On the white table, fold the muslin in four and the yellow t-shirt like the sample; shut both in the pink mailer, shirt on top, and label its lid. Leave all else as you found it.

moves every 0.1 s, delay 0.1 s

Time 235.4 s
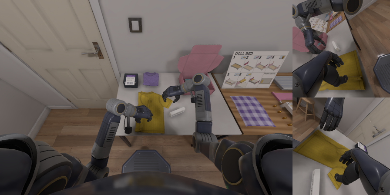C556 R540645342497600501401497516043t515518624i521576625m504576625r487576621l472579609e567624272 L498646306499600500403499474037t515479624i521428626m504427625r487427621l472425609e446631241 E500556

R506508514500498500500 L522508495500506499500
R506510515500497500500 L523509495501507500500
R506512516501497501500 L524509495501507500500
R506513515501497501500 L526510495500507500500
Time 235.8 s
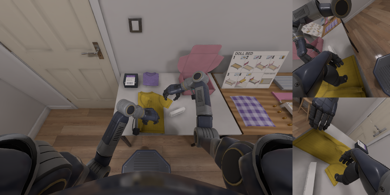C556 R543650349496600500401496512043t515518624i521576625m504576625r487576621l472579609e569621277 L508650304500600500401500484036t515479624i521428626m504428625r487427621l472425609e447631244 E500556

R505514513501497500500 L527511495500507500500
R503515510501497500500 L526512496500508500500
R502515506500497500500 L524513496500508500500
R501515503 L519515496500507500500
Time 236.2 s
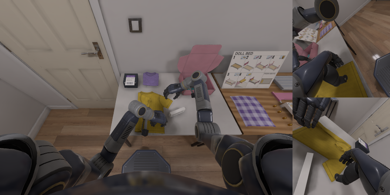C556 R545656355495600501400495508043t515518624i521576625m504576625r487576621l472579609e570618282 L519655303499600500400499495036t515479624i521428626m504428625r487427621l472425609e450631249 E500556

R500516500 L513516497501507500500
R499517499 L506518498500505500500
R499517499 L502519499500503500500
R499516499 L499518499
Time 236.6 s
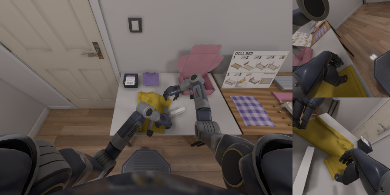C556 R546663356495600500400495506043t515518624i521576625m504576625r487576621l472579609e570618283 L526662302498600500400498505036t515479624i521428626m504428625r487427621l472425609e452631251 E500556

R499513499 L499516499
R499508499 L499512499
R499504499 L499507499
L499503499
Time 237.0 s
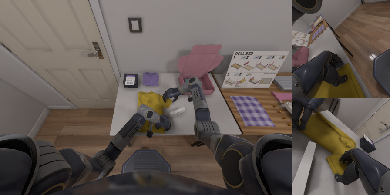C556 R546669356495600500400495506043t515518624i521576625m504576625r487576621l472579609e569618283 L526669302498600500400498506036t515479624i521428626m504428625r487427621l472425609e451631250 E500556

R500500499
hold
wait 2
R499501499 L499501499
R499502499
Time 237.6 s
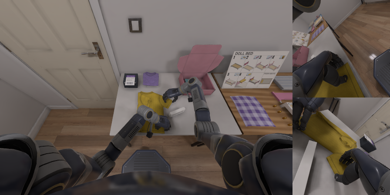C556 R546670356495600501400495506043t515518624i521576625m504576625r487576621l472579609e569618283 L526670302498600500400498506036t515479624i521428626m504428625r487427621l472425609e451631250 E500556

R499502499 L500501499
R499502499 L500501500
R499502499 L500502500
R499502499
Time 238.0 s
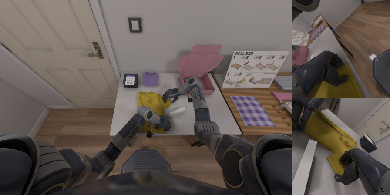C556 R546671356495600501400495506043t515518624i521576625m504576625r487576621l472579609e569618283 L526671302498600500400498506036t515479624i521428626m504428625r487427621l472425609e451631250 E500556

L499501499
R499503499
L499502499
hold
R500503498500499501500 L499503499
